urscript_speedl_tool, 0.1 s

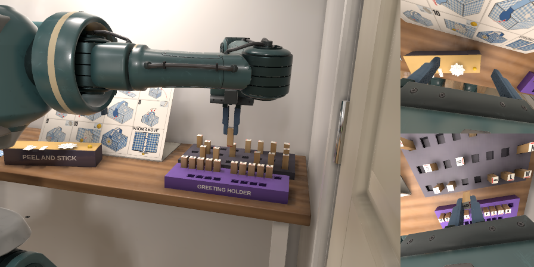R 89 235 917, 0 100 1, 98 0 -20, 15. L -321 205 988, 0 100 -1, 97 0 -24, 110. Base. Camera 353, 1 26 97, 100 -3 0

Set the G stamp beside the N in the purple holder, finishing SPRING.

speedl(in_tool([-0.067, 0.172, 0.003, 0.01, -0.04, 1.85]), a=5) # right
rq_move(255) # right
speedl(in_tool([0.000, 0.000, 0.000, 0.00, 0.00, 0.00]), a=5) # left
rq_move(0) # left
set_base([0.000, 0.000, 0.00])
